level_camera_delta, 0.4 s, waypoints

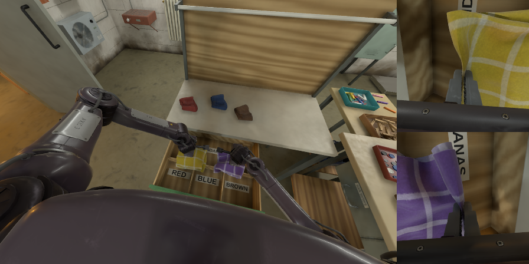R 199 717 322, 9 90 43, 18 -44 88, 4. L -34 718 372, 9 90 42, -19 43 -88, 4. Base. Head 12 56. Camera 1478, 0 83 56, 100 0 0

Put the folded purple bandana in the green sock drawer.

R508538542504500499501 L508538542505500499501 B500500500
